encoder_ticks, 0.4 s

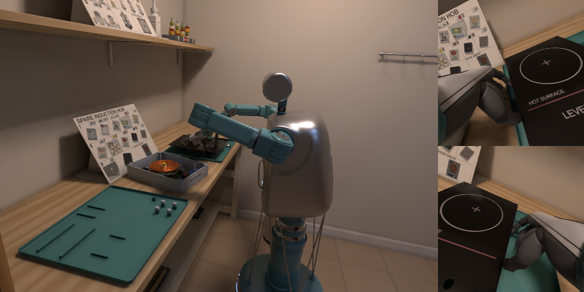R joints 95 75 -80 115 73 -57 57, 548 -304 51, 0 33 -94, 99 -12 -4, 36, tips 3 11 123, 18 90 125, 5 34 76. L joints 121 7 -108 101 62 -67 123, 539 -78 51, 5 -33 -94, -98 -18 1, 38, tips 8 -9 123, 21 -90 124, 6 -35 76. Torso joints 193. Base. Camera 57 1163 529, 26 -91 -32, -95 -30 6
3134,2902,1142,3353,2880,1399,2700,36,3,11,123,18,90,125,5,34,76,3428,2122,817,3203,2751,1288,3443,38,8,-9,123,21,-90,124,6,-35,76,193,0,0,2048

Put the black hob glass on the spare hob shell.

3188,2850,1168,3426,2867,1299,2821,33,9,13,123,23,87,125,5,34,76,3484,2222,841,3287,2799,1308,3380,37,12,-8,123,27,-87,125,5,-34,77,195,0,0,2048
